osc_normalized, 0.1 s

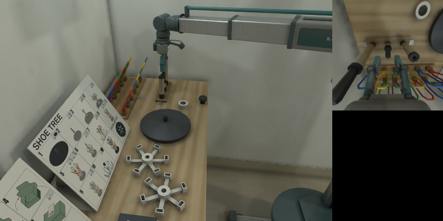R 838 -361 151, 0 0 -100, 0 100 0, 36. Base. Camera 652 834 749, 12 -80 -59, -99 -14 -1

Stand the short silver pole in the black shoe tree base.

[-0.001, 0.001, -0.040, 0.000, 0.000, 0.000, 0.24, 0.000, 0.000, 0.000]
